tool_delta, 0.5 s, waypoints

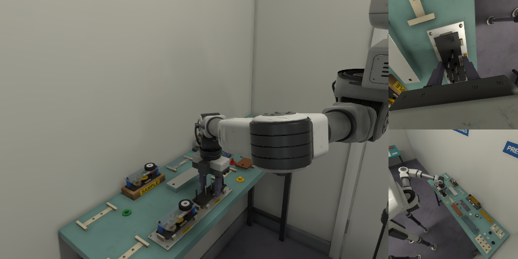R 29 512 717, -2 100 -3, 78 0 -63, 45. Base. Camera 1347, -2 39 92, 100 5 0

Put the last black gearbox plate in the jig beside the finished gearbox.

R501500507500500500490 B500500500
